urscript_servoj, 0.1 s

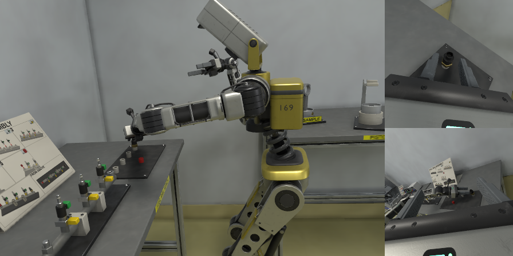R joints 13 41 51 134 -79 82 13, 351 -305 348, 77 63 -7, 58 -74 -34, 110. L joints 82 15 -99 73 -113 21 21, 608 -87 70, 52 -66 -54, -78 -62 0, 42. Torso joints 386. Base. Camera -28 1153 472, 26 -93 -27, -96 -25 -7
servoj([0.2256, 0.7186, 0.8823, 2.3358, -1.3815, 1.4235, 0.2210]) # right
rq_move(0) # right
servoj([1.4274, 0.2624, -1.7218, 1.2784, -1.9742, 0.3750, 0.3735]) # left
rq_move(158) # left
set_torso([0.386])
set_base([0.000, 0.000, 0.0000])

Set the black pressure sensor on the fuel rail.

servoj([0.2258, 0.7189, 0.8827, 2.3372, -1.3813, 1.4234, 0.2225]) # right
servoj([1.3985, 0.1949, -1.7369, 1.1689, -1.9111, 0.3372, 0.2978]) # left
set_base([0.000, 0.000, -0.0007])
